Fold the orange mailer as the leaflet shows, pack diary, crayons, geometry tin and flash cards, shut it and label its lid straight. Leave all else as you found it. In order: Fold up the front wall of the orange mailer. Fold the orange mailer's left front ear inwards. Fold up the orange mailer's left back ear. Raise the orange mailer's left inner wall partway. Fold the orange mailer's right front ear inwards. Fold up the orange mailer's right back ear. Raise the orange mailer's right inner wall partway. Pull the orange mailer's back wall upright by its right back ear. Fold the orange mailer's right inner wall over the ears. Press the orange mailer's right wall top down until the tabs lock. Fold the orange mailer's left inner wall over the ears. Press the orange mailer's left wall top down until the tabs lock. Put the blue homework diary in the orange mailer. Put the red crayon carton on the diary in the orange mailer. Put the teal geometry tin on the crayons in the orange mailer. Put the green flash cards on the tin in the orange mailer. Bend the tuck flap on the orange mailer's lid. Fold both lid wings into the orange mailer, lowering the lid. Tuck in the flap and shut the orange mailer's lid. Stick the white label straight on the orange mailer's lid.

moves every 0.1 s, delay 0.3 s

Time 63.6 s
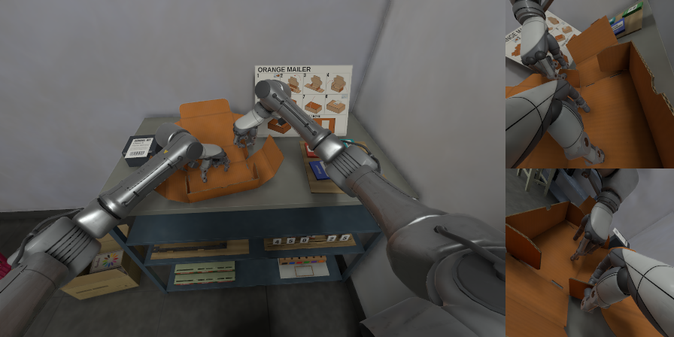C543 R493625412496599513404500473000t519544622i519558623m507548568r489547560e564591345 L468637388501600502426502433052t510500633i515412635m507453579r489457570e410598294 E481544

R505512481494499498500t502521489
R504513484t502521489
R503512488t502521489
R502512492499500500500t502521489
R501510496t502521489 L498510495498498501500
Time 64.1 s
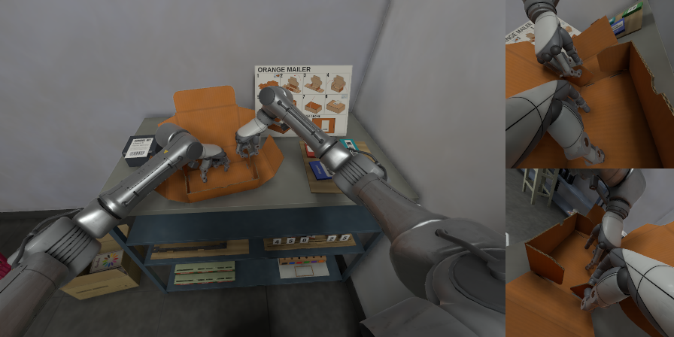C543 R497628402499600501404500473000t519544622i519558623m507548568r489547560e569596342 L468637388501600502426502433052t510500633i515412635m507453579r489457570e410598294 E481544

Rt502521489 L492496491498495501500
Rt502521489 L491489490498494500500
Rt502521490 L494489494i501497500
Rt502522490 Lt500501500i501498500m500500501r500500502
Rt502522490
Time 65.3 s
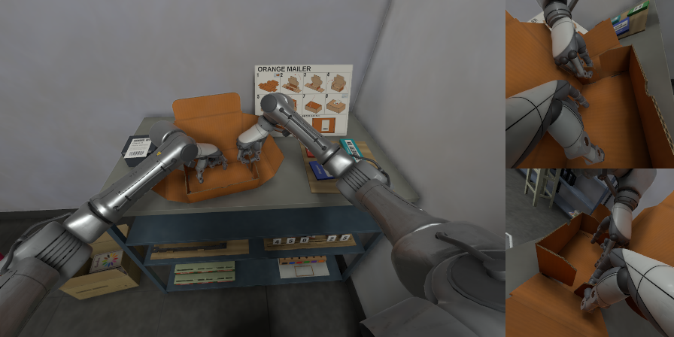C543 R497632398499600500404500473000t519544621i519558623m507549568r489547560e571598339 L466634384500600500430500428057t510499634i517399635m507453580r489457572e407598291 E481544

Rt501522490
Rt501522490 L499497499t500498500i499502500
Rt501522490 L499484499t501494500i500505500
Rt501522490 L498471497500501499500t502491498i500509498
Rt501522490 L495467492498504495500t502489494i500510494
Rt501522490 L491471486497508491500t503490491i500511491
Rt501522490 L489478482496511487500t503490490i500510490
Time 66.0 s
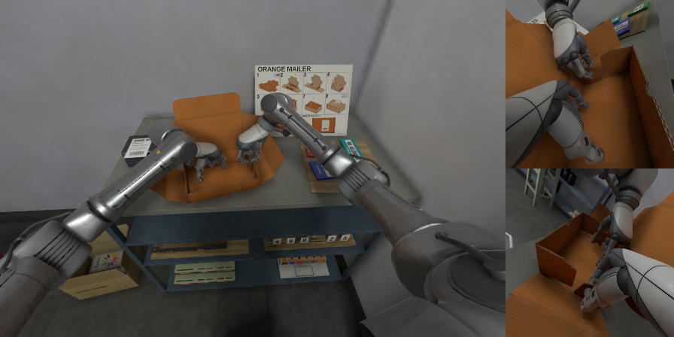C543 R497632398499600500404500473000t519544621i519558623m507549568r489547560e571598339 L465632384500600500430500428054t511497634i516401635m507453580r489457572e406597291 E481544

Rt501522490 L487484480495512486500t502490494i500510494
Rt501522489 L486487479494513485500t502491497i501510497
Rt501522489 L484489480494512486500i500503499
Rt501522489 L478494482496509489500i501504500
Rt501522490 L472500485497505494500t500497500i500503500
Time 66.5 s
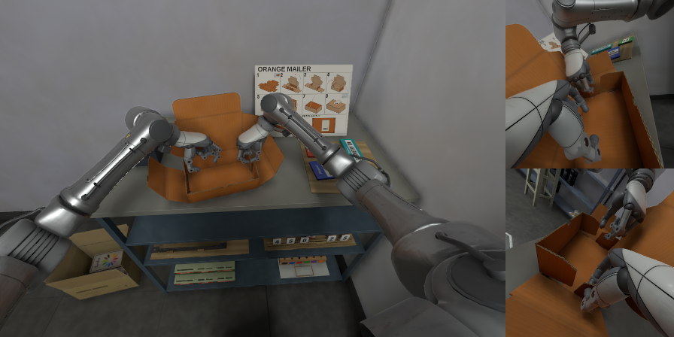C543 R498632398499600500404500473000t519544621i519558623m507549568r489547560e571598339 L462619377516599494421509439028t515480623i516418624m507453580r489457572e399594289 E481544

Rt501522490 L471503488t499505502i501504499r500500499
Rt501522489 L473505490t500494498i502512496m500500498r500500497
Rt501522489 L481511493t500498499i500501500m500500501r501500500
Rt501522489 L488517496t501492498i500504500m500500499r501500500
Rt501522489 L495522498t500500501i499494503m500500501r500500502
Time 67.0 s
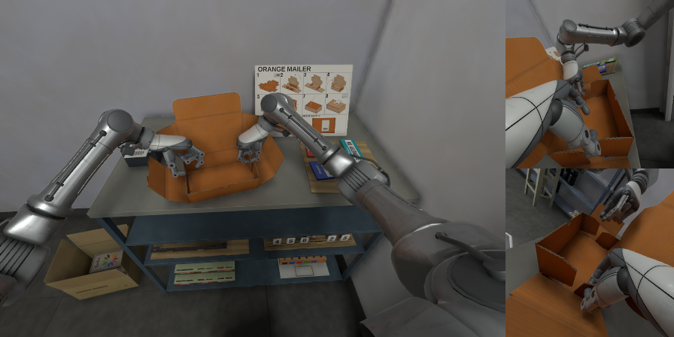C543 R498632398499600500404500473000t519544621i520557623m507548568r489547560e571598339 L451616369529595486416518449019t516475623i517426623m507453580r489457572e392595283 E481544

Rt501522489 L499521498500500500500
Rt501522489 L500514499i499496501
Rt501522489
Rt501522489
Rt501522489
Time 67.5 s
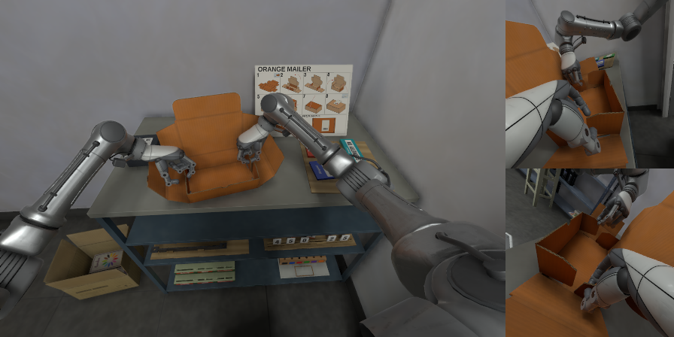C543 R498632398499600500404500473000t519544621i520557623m507548568r489547560e571598339 L446625367530594486416519449015t516471622i518428624m507453579r489457571e390598279 E481544

Rt501522489
Rt501522489
Rt501522489i505479487 L501499499
Rt501522489
Rt501522489
Rt501522489
Rt501522489
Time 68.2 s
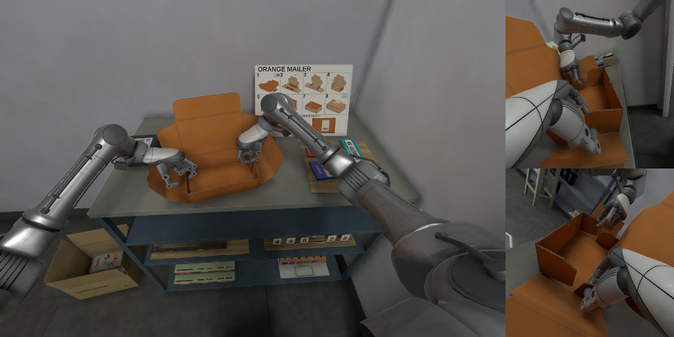C543 R498632398500600500404500473000t519544621i520557623m507548568r489547560e571598339 L446626367530594486416519449016t516472622i517426624m507453580r489457572e390599279 E481544

Rt501522489
Rt500519491i504482489 Lt501496500i501504500
Rt500516493i503484491 Lt501495500i501506500
Rt500515494i503486493 L500499500t501495500
Rt499513494i502487493 Lt501495500i501506500
Rt499513495i502488494 Lt501495500i500506500
Rt499512495i501489494 Lt501495500i500506500
Rt499511496i497490495 Lt501495500i500506500
Rt499511496 Lt501495500i501506500
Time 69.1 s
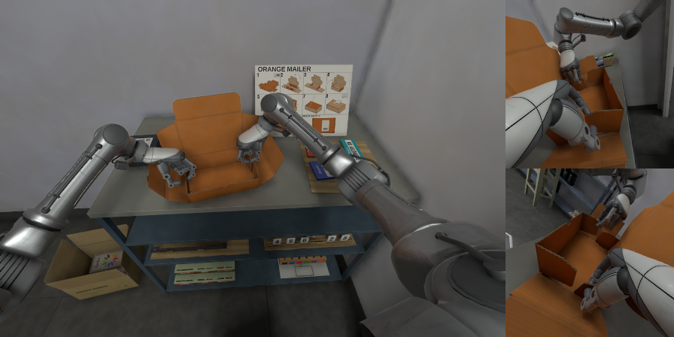C543 R498632398500600500404500473000t519544621i521557623m507548568r489547560e571598339 L446626367530594486416519449008t517466622i518432624m507453580r489457572e390599279 E481544

Rt499511496i502490495 Lt501495500i501506500
Rt499511496 Lt501495500i501506499
Rt499511496 Lt500498500i500501499
Rt499511496 Lt501496498i501505497r500500499
Rt499511496 Lt501492496i502509495m500500497r500500497
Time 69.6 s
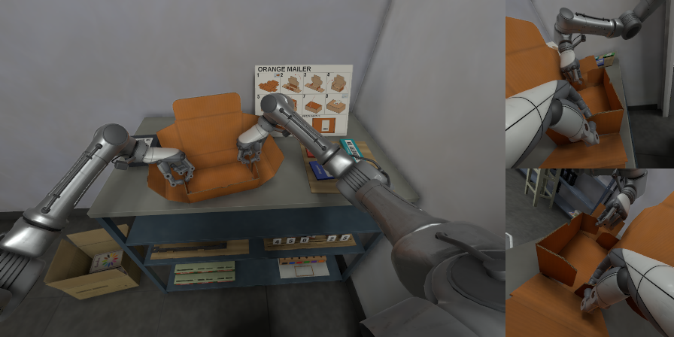C543 R498632398500600500404500473000t519543621i520557623m507549567r489547560e571599339 L446626367530594486416519449000t518459622i519441625m507453580r489457572e390599280 E481544

Rt499511496 Lt501489495i502512493
Rt499511496 Lt501489495m500500496r500500497
Rt499511496 Lt501488496m500500497r500500497
Rt499511496 Lt501488495m500500497r500500497
Rt499511496 L501499499t501488495m500500497r500500497
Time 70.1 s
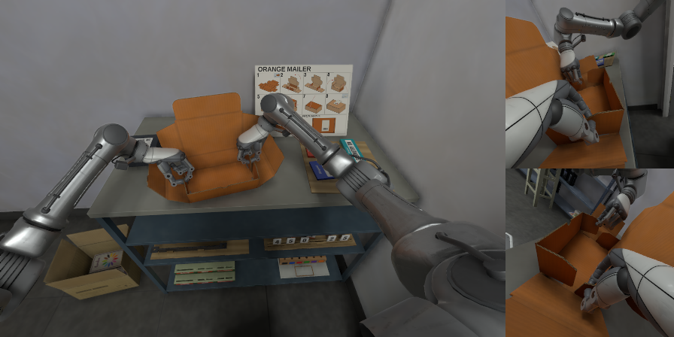C543 R498632398500600500404500473000t519543621i520557623m507549567r489547560e571598339 L446626367530594486416518449000t518457622i519443624m507453577r489457569e390599279 E481544

Rt499511496 L500502502t501489495m500500497r500499497
Rt499511496 L499505506t501489495m500500497r500499497
Rt499511496 L498508508t501489495m500500497r500499497
Rt499511496 L497510508t501489495m500500497r500499497
Rt499511496 L497511507t501489496m500499497
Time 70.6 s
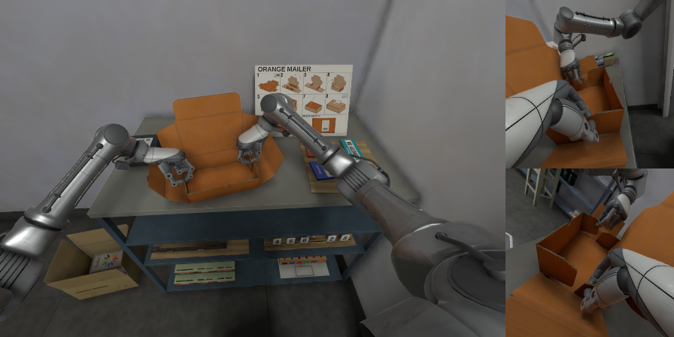C543 R498632398500600500404500473000t519543621i520557623m507549567r489547560e571599340 L446627368529595486416518449000t518457622i519443624m507453572r489456564e391599280 E481544

Rt499511496 L498511503t501489496r500499498
R501502498t499511496 L498510500t501489496r500498499
R501498499t499511496 L497510499t501489495
R501496500t499511496 Lt501489496i502512494
Rt499510496 Lt501489496
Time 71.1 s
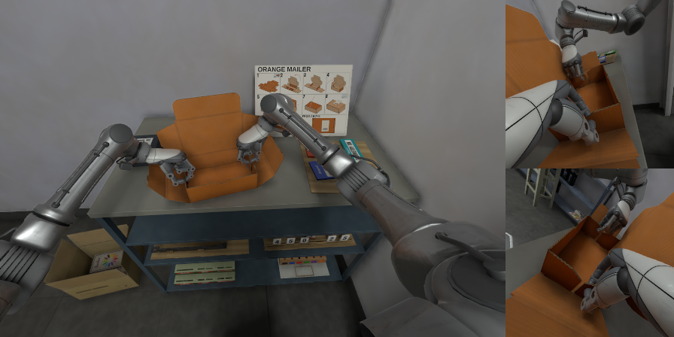C543 R497632398500600500404500473000t519543621i520557623m507549568r489547560e571599340 L445630371529595487416519449000t518457622i519442624m507452568r489455560e393598283 E481544

R501499500t499510496
Rt499510496 Lt501489496
Rt499510496 Lt501489496
Rt499510496 Lt501489496
R501499500t499506497i501494497 Lt501489496
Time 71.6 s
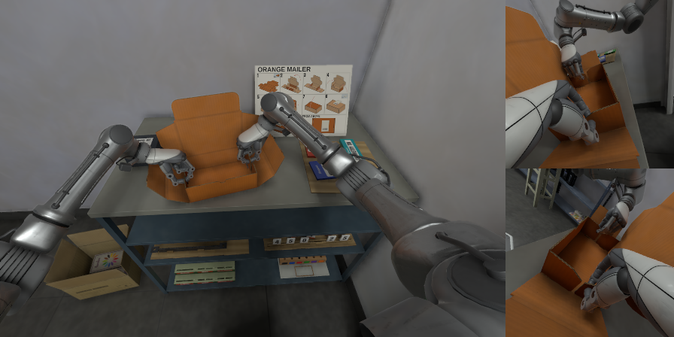C543 R498631398500600500404500473000t519544622i520558624m507548568r489547560e571598340 L444630372529595488416519450000t518457622i519443624m507452568r489453560e393599282 E481544

R501497500t500501500i500499500 Lt501489496
R501495500t500499500i500501500 Lt501489496
R501495500 Lt501489496
R500489500t500498500i500500499 Lt501489496
R500476500 Lt501489496
R502465498500503501500t499495500i500502498 Lt501489496
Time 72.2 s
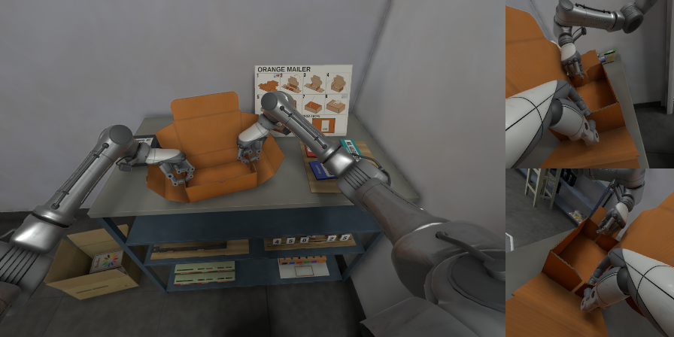C543 R498630398500600500404500473000t519544622i519561625m507548568r489547560e571598340 L444630372529595489416519450000t518457622i519443624m507452568r489453559e393599282 E481544

R506463494500509503500t499492500i500505498m500499505r500498505 Lt501489495
R510467490499515505500t498489500i499508497m500499506r500497507 Lt501489495
R511471488499518507500t498488500i498511499m499500507r500497507
R511474488499519507500t498488500i498511500m499500507r500499506
R510475487499518507500t498488500i499510500m500500506r500499504
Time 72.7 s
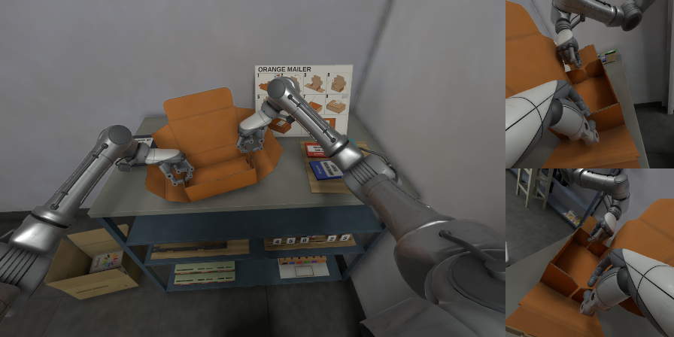C543 R499616396497600500402497481004t518537622i519566623m507548570r489546563e575595341 L444630372529595489416520449000t518457622i519443624m507452568r489453559e393599282 E481544

R507480489499515506500t498488503i499510503r500500503
R503490494t498491504i499508504m500500502
hold
R499501500500500500500
hold
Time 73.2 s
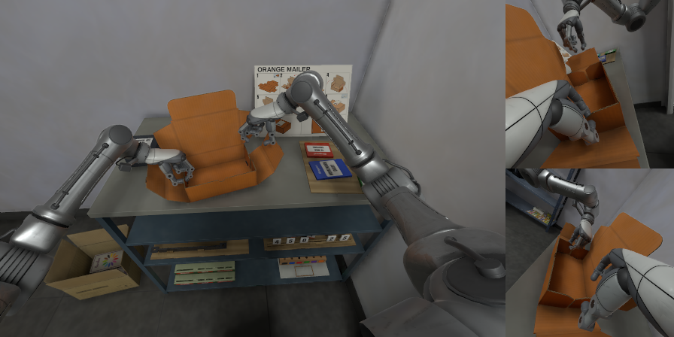C543 R504604391486599502402486510030t514519623i516583625m507547579r489543571e586600335 L444630372529595489416519449000t518457622i520443624m507452568r489453559e393599282 E481544

hold
hold
hold
R498499499
hold
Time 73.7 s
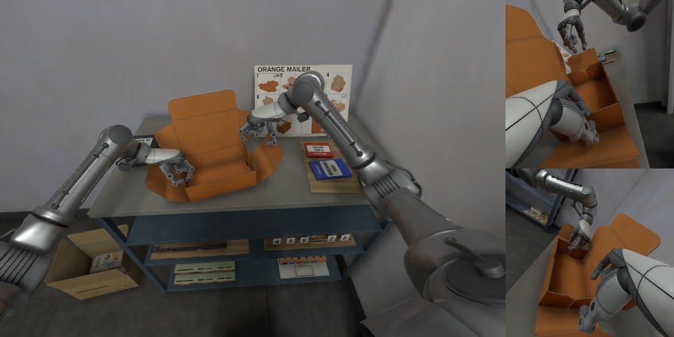C543 R504604391486599502402486511035t514516626i516586627m507547580r489544571e587600334 L444630372529595489416519449000t518457622i520443624m507452568r489453559e393599282 E481544

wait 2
Ri500501501m500500501
Rt499496504i501506505m500500511r500499504
Rt497487507i504516508m499508531r499500524
Rt496480507i504521506m499538549r498526553
Rt496479504i506517503m500561543r498556555
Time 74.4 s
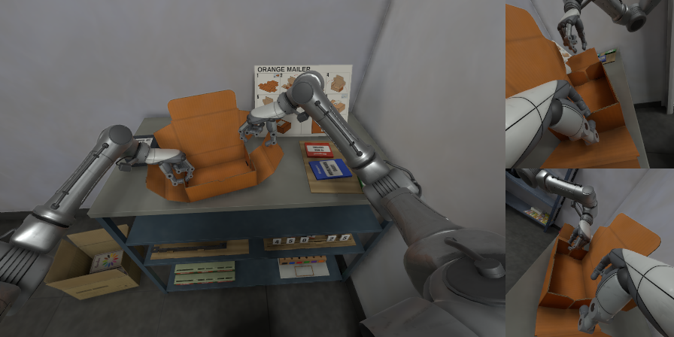C543 R504604390486599502402486511036t514515626i516587628m507547581r489544571e587600335 L444630372529595489416519449000t518457622i520443624m507452568r489453559e393599282 E481544

Ri504506501m501555523r500568534
Ri505503500m501530505r501542509
Ri503501500m501512500r501518498
Rr501507499
R503499501500501501500t501505501i500499500m500497500r500500499
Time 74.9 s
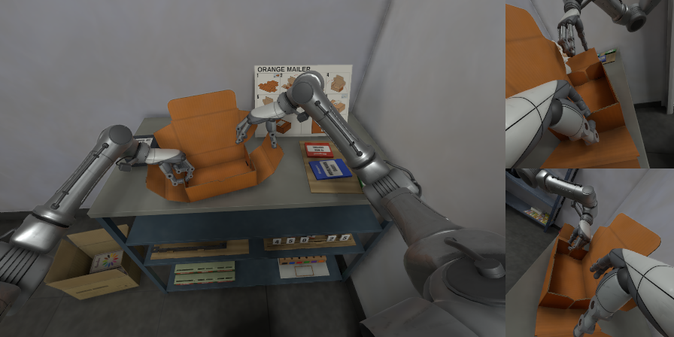C543 R504604390486599502402486511101t509491633i523610636m506606636r488601633e587600335 L444630372529595489416519449000t518457622i520443624m507452568r489453559e393599282 E481544

R510499503500503502500t501509501i500494500m500491499r500494500
R516499504501505504500t502511500i500491500m500489499r500489500
R519499504501505504500t502511500i500490500m500490500r500489500
R520499504501505504500t502510500i500490500m500490500r500489500
R518499505501505505500t502510500i500490500m500490500r500489500
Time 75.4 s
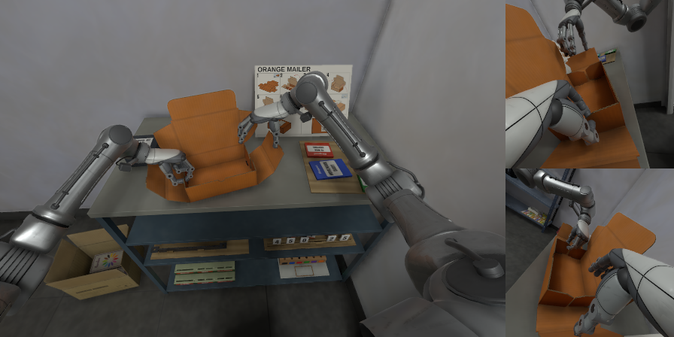C543 R506604391484599502402484513093t510497634i525607636m507606635r488606631e589600334 L444630372529595489416520449000t518457622i520443624m507452568r489453559e393599282 E481544

R518499505501505505500t502511500i500489500m500489500r500489500
R519499505501505504500t502511500i500489500m500489500r500489500
R518499504501505504500t502511500i500489500m500489500r500489500
R518500504501505504500i500490500m500495500r500495500e507509489
R518500505502505504500t500502500i500495500m500495500r500496500
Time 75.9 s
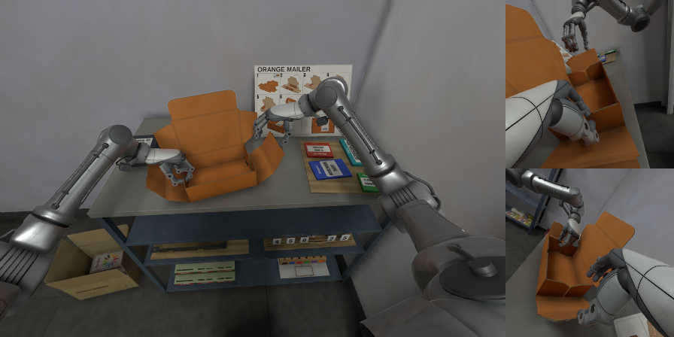C543 R516603394475597506406475522061t512513634i525591635m507590635r489588631e596604328 L444630372529595489416519449000t518457622i520443624m507452568r489453559e393599282 E481544

R518502505501505504500t500502500i500496500m500497500
R518505504501504504500t500501500m500498500
R516509504501503503500t500499500i500499500m500499500
R514512504t500499500i500499500
R512514503500501501500t500506499i500496499m500498499
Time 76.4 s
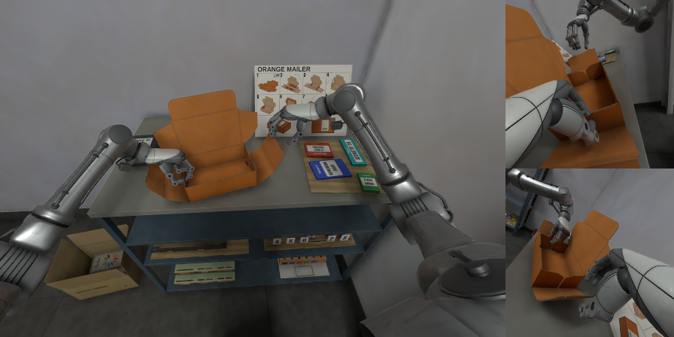C543 R526603397469594510410467530042t514521634i525579635m507580635r489580631e601607322 L444630372529595489416519449000t518457622i520443624m507452568r489453559e393599282 E481544

R509513502t500501500i500501500m500499500
R504507501t500502500i500499500
Rt500498501i500502501
Ri500501500
hold
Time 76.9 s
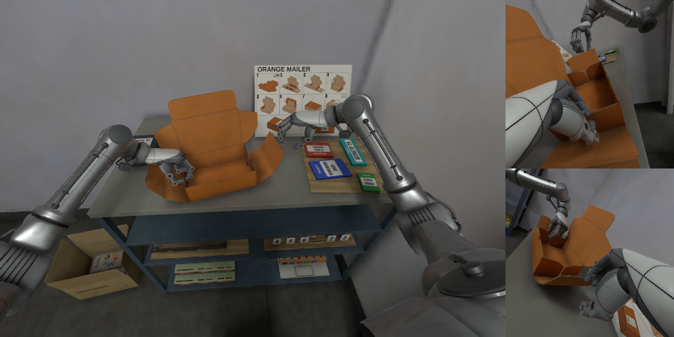C543 R532609399466593512412464532038t514524634i525577635m507578635r489579631e604610317 L444630372529595489416519449000t518457622i520443624m507452568r489453559e392599282 E481544

R497508501500499499500
R494525503499499497500
R492541504499499496500
R493546502499499497500
R492543499500498498500
R485535497500494499500
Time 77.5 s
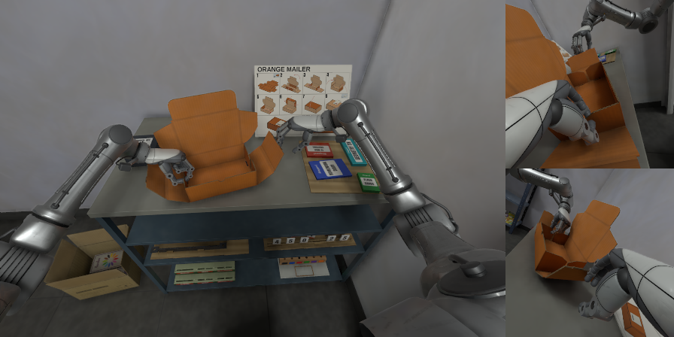C543 R531616400468594510411467531040t514523634i525579635m507578635r489579631e603611317 L444630372529595489416519449000t518457622i520443624m507452568r489453559e392599282 E481544

R476524495500490500500
R469512494500487500500
R471502495501487502500
R480496497501489504500
R489493498501491506500m500501500
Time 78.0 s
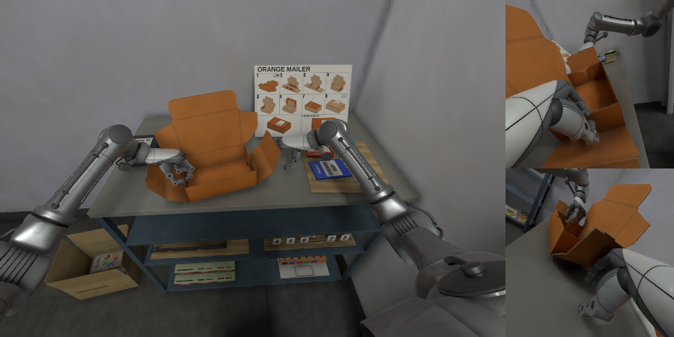C543 R523634398469595507407469521040t514523634i525579635m507578635r489579631e597616316 L444630372529595489416519449000t518457622i520443624m507452568r489453559e392599282 E481544

R493492499501492506500
R491491500500491507500
R487491500500487508500
R485491500500485508500
R486493500500487505500
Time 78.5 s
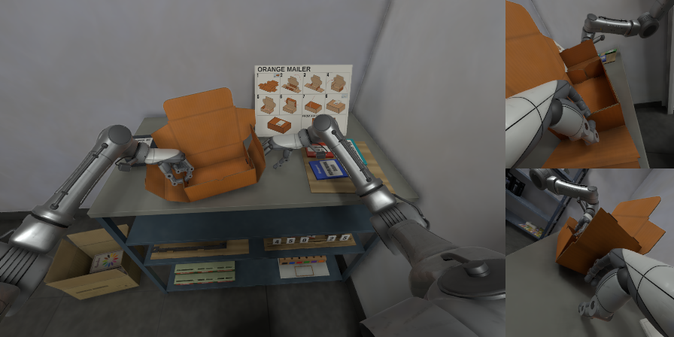C543 R515632397461592502408461504040t514523634i525579635m506578635r489579631e592615320 L444630372529595489416520449000t518457622i520443623m507452568r489454558e392599282 E481544

R488495500499489503500
R489496499499490502500m500501500
R491497498500492501500
R494498498501496498500m500504501
R500500498501502496500m501505502
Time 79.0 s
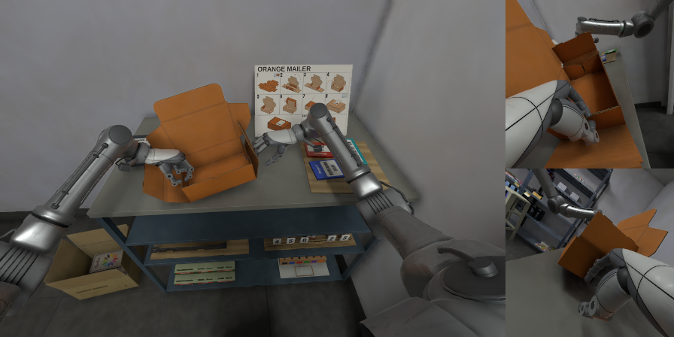C543 R509628396452587491414451484039t514523634i525579635m506577635r489579631e584611327 L444631372529595488416519449000t518458622i520443623m507452568r489453559e393599282 E481544

R505502498500506497500m501506502
R509504498500509499500m501506502
R510504499500511499500
R512507499500513499500m500503500
R514511499500515500500
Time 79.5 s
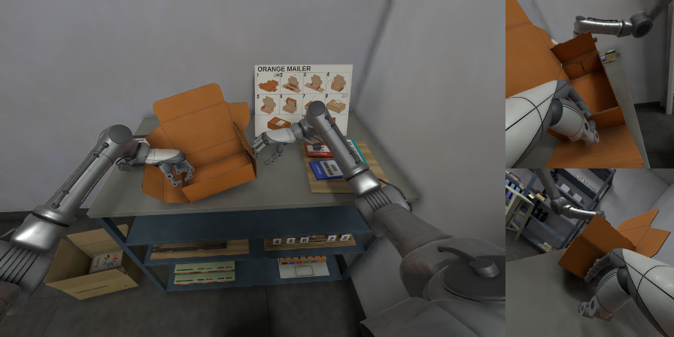C543 R509628396453588491413452484040t514522634i525579635m507578636r489579631e583609329 L444631372529595487416519449000t518458622i520444623m507452568r489453559e393598282 E481544

R515512499500515500500
R513509499500513499500m500499499
R511505499500512498500m500498499
R510505499500511498500m500497500
R508503499501509499500
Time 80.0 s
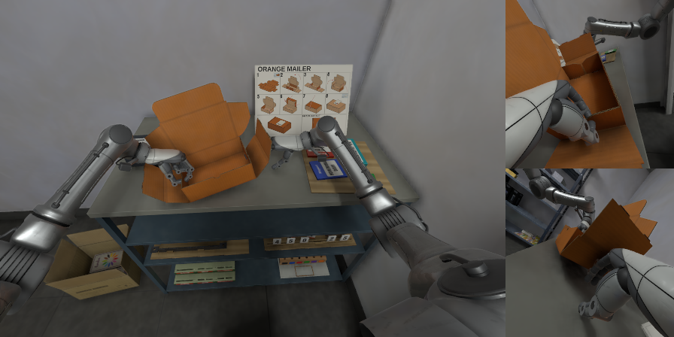C543 R516633397453588502412453506042t514522634i525579635m507582636r489579631e591617319 L444631372529595487416519449000t518458622i520444623m507452568r489453559e393598282 E481544

hold
R501501499
hold
hold
R505499500500503500500t499497500e499503497 L501506497
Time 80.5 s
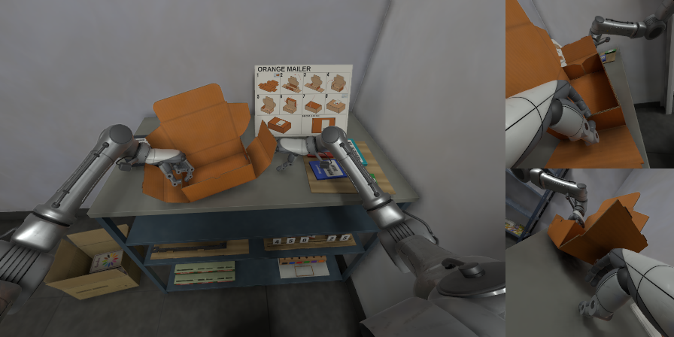C543 R520634397455589509413454518038t514525634i525579635m507579636r489579631e596620312 L444631372529595487416519449000t518458622i520444623m507452568r489453559e393598282 E481544

R511498500500506500500e502505493 L502506498
R514497500500508500500t499496500 L503506498
R515496501500507500500t500498500 L503506498
R513493502500505500500t500501500 L502506498
R512491502500503500500 L502506498
R511490502 L502506498
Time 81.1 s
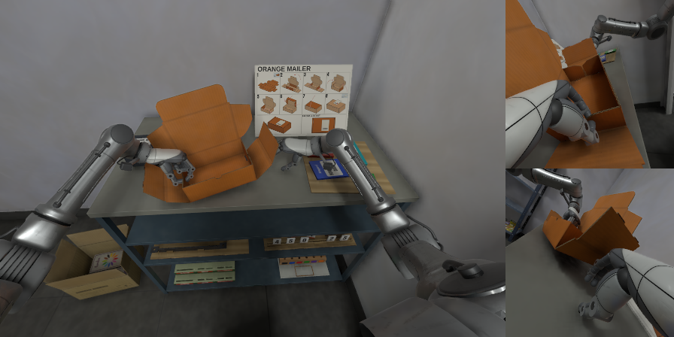C543 R524634397456589513415455525041t514522634i525579635m507579636r489579631e597622309 L445631372529595487416519449000t518458622i520444623m507452568r489453559e393598283 E481544

R510489502 L503506498
R510489503
R509489503 L502506498
R505493501
hold
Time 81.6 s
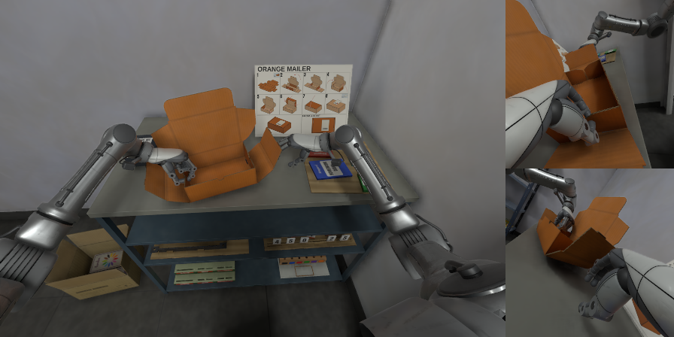C543 R531629399457589515416454528040t514523634i525579635m507579636r489579631e601620308 L446631372529595487416519449000t518458622i520443624m507452568r489453559e394598283 E481544

L500506497
hold
hold
hold
R500499499
hold
